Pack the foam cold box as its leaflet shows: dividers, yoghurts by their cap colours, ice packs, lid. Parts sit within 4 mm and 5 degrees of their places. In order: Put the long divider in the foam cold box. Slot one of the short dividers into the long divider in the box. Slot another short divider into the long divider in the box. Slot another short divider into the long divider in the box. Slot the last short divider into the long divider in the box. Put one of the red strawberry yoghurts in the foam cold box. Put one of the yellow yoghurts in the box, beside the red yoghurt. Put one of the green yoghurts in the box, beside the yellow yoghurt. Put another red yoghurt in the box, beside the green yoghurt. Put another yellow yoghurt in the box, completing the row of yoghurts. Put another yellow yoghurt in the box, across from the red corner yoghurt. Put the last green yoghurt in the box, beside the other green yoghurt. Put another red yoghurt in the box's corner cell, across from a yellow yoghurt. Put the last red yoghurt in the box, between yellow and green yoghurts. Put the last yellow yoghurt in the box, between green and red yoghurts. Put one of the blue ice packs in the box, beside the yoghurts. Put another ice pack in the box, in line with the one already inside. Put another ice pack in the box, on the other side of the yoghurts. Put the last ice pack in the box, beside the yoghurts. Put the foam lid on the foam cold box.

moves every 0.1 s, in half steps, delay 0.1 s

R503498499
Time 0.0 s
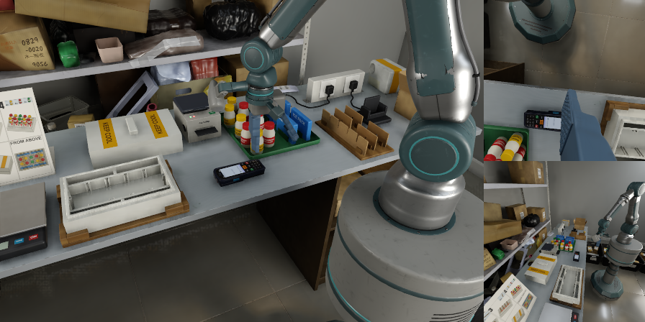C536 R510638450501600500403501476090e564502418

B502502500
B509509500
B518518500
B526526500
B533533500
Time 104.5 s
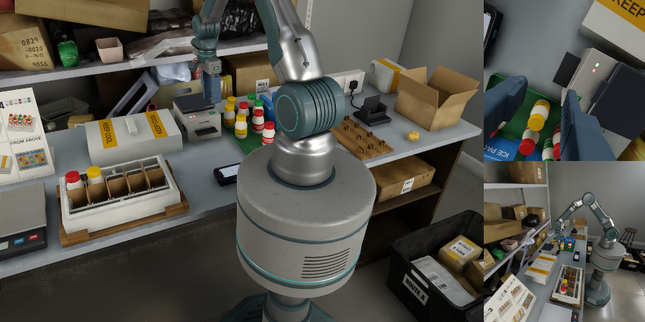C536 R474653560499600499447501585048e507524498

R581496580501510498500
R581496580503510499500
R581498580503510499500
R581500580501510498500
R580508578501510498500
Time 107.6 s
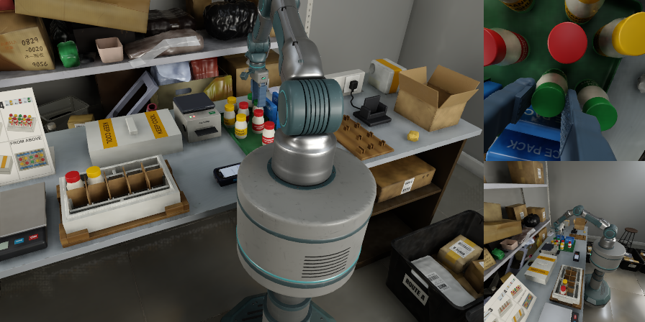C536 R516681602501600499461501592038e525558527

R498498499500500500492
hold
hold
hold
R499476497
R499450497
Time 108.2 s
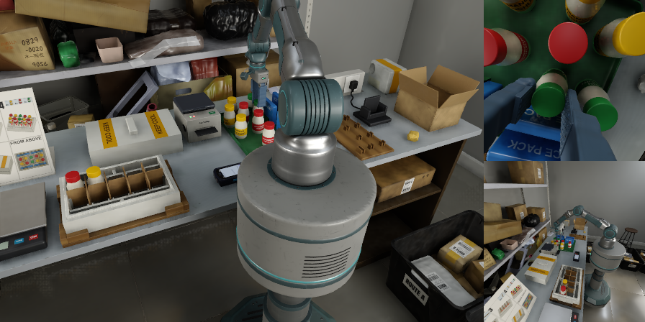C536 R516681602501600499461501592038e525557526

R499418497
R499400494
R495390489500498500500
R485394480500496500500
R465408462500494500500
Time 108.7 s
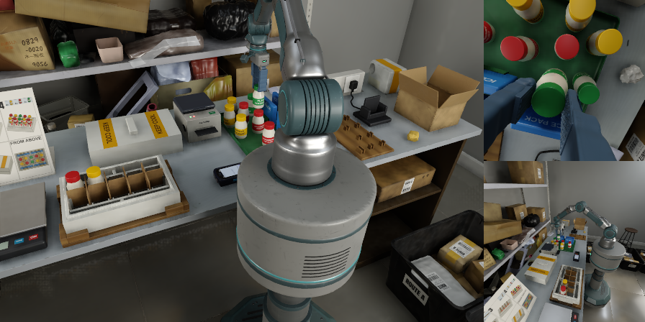C536 R515658601500600500460500591038e525541518

R447428442500492500500
R435454429500490500500
R429474420497490501500
R425488418497490501500
R425494418497488501500
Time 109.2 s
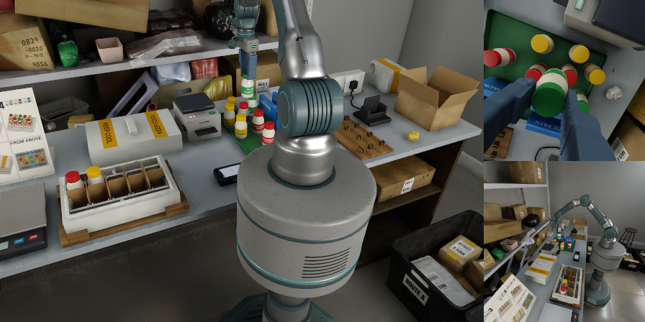C536 R499644584500600500452500588038e518526504

R425496418499488502500
R425498418499488502500
R425498418500488500500
R427498419500488500500
R428496417499488502500
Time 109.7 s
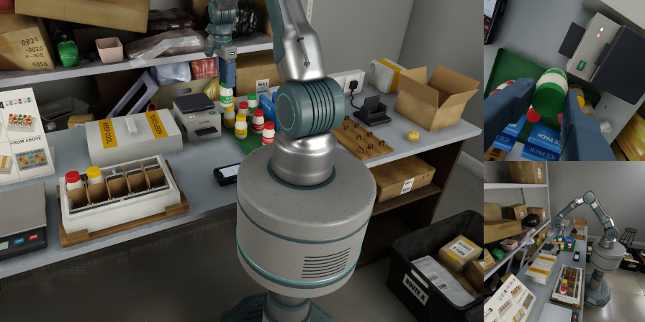C536 R479644562501600501443500582038e509519492

R428496417497488501500
R427496419497488501500
R427498419499486502500
R427496419499486502500
R428496417499488502500
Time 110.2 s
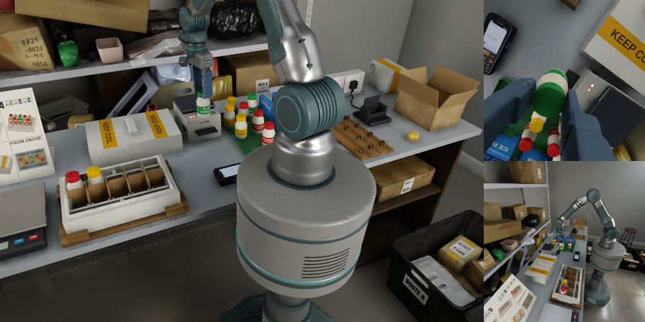C536 R459644541501600500433500574038e500515481

R427496419499488502500
R427498419499486502500
R427496419499488502500
R428496417499488502500
R428496417500488500500
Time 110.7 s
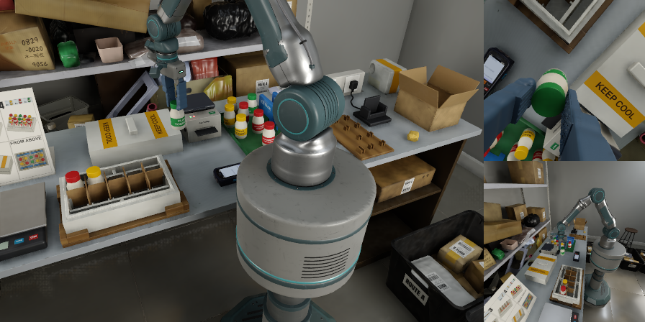C536 R438644519500600501425500566038e491515471

R427496419500488500500
R427496419499488502500
R427496419499490502500
R429498420499490502500
R429498420499490502500
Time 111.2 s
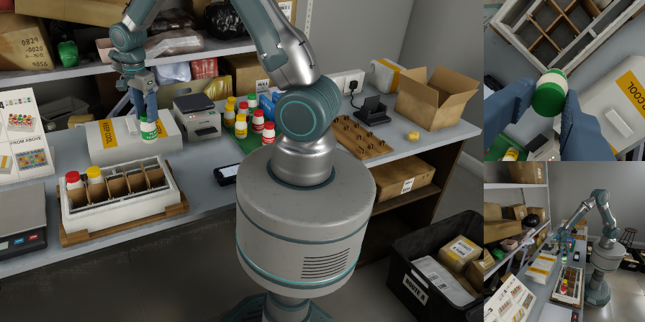C536 R418644497501600501418500558038e481517462

R427500419499490502500
R430502421499492502500
R442508432
R456512448
R478508473
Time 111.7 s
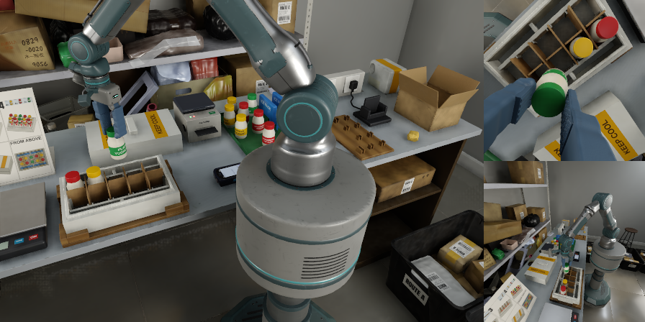C536 R400646477500600501415500552038e471522454

R494500491
hold
hold
hold
hold
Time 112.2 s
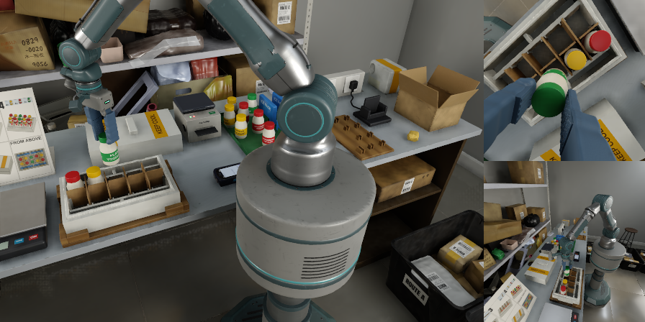C536 R398647475500600501415499553038e470523453

R506496499
hold
R506496499
hold
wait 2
R501522498
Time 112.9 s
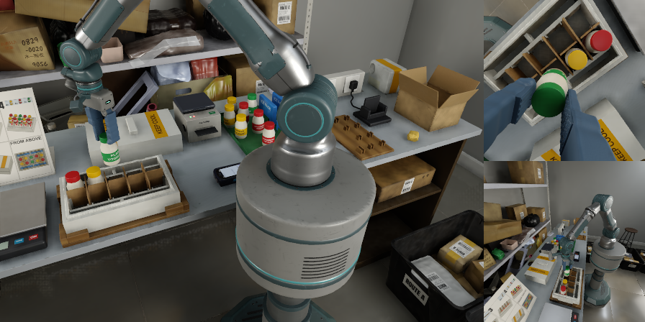C536 R398647475500600501415499553038e471523453

R501548498
R501554498
R501546498
R504546498500500500500
R504552498
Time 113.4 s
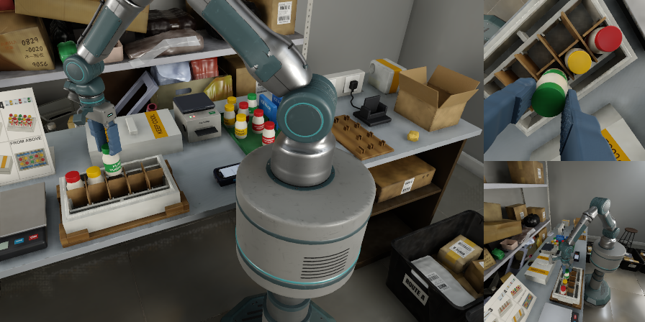C536 R398661475500600501415500553038e464529455

R501554498
R501552498
R503540499
R503526499500500500510
R503508499500500500508
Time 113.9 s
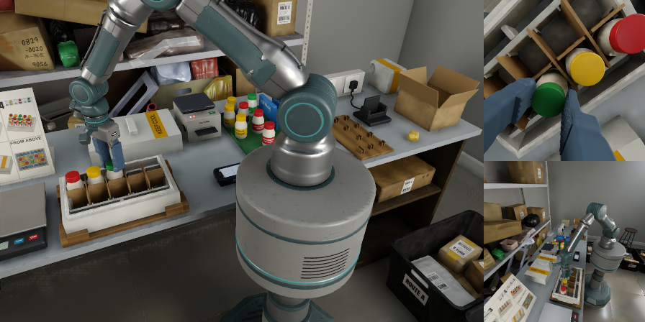C536 R398673475500600501415500553038e459537457

R501500498
hold
hold
hold
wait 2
R503470499
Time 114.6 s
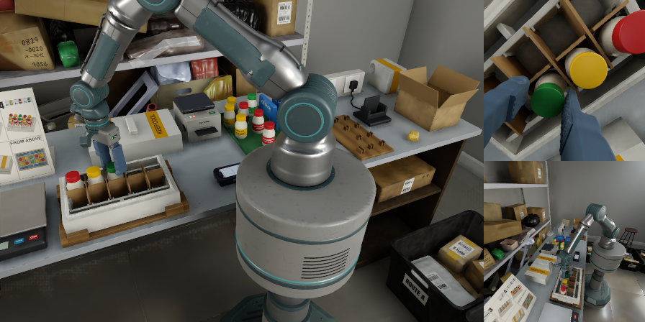C536 R398674475500600500415500553046e458537457

R504440501
R514414505
R527408514
R553428532
R580460550
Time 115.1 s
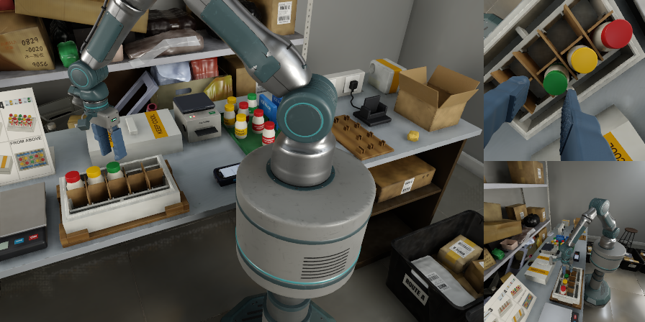C536 R402656478500600501415500552046e470524456

R593482559
R596490558
R596496558
R596498558
R596498558
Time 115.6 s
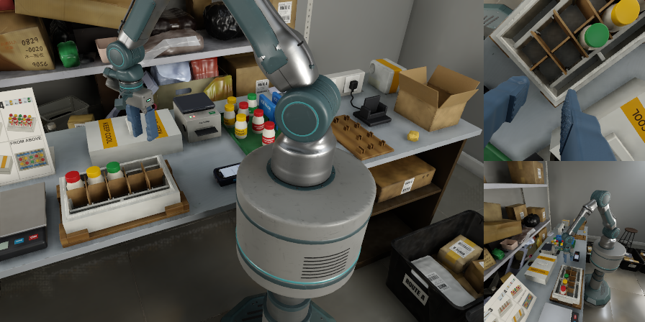C536 R426653493500600500415500552046e484516464

R596498558501500498503
R596498558501500498503
R596498558
R598498559
R598498559
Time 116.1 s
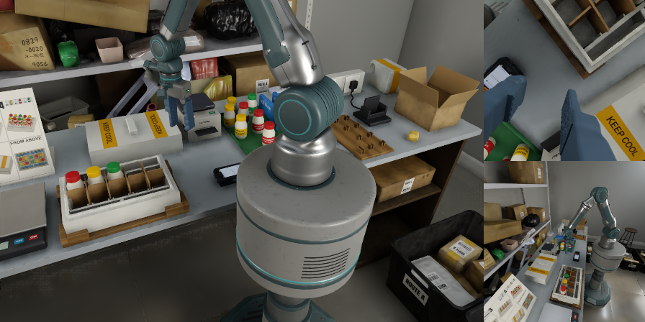C536 R452653509500600500415500552049e497512471

R596498558
R596498558
R598498559
R596498561
R596498561499500497500
